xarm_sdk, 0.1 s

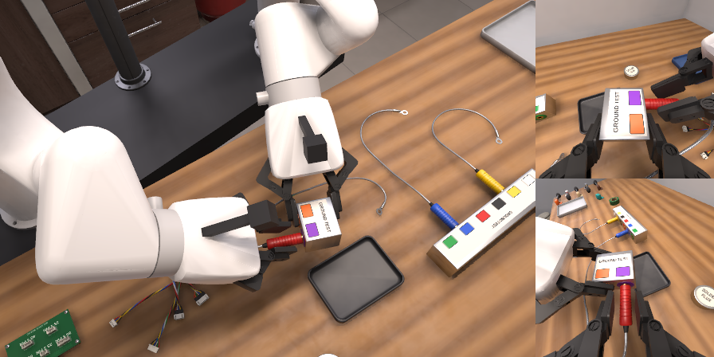R 510 -71 137, 31 75 -58, 86 -49 -17, 28. L 505 7 127, 71 -41 -57, -50 -87 0, 51. Camera 686 -203 659, -42 31 -85, 65 76 -4
right.set_servo_cartesian([510.2, -71.3, 137.0, -163.7, -52.9, 47.3])
right.set_gripper_position(266)
left.set_servo_cartesian([505.1, 7.1, 126.9, -179.9, -55.4, -30.0])
left.set_gripper_position(485)

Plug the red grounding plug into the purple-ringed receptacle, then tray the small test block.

right.set_servo_cartesian([504.6, -84.7, 148.4, -163.7, -52.9, 47.2])
left.set_servo_cartesian([504.8, 7.4, 127.6, -179.9, -55.6, -30.0])
left.set_gripper_position(388)
